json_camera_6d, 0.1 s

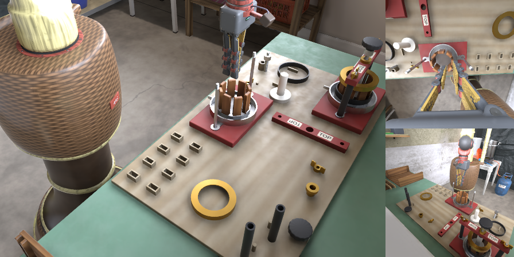R 111 -165 986, 0 73 68, -61 54 -58, 18. Camera 1530, 0 -73 -69
{"arm": {"position": [0.111, -0.165, 0.986], "rotation": [0.793, 0.415, -0.446, -0.609, 0.545, -0.576], "gripper": 0.018}}

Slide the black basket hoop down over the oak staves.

{"arm": {"position": [0.144, -0.186, 0.990], "rotation": [0.793, 0.424, -0.437, -0.609, 0.545, -0.576], "gripper": 0.058}}
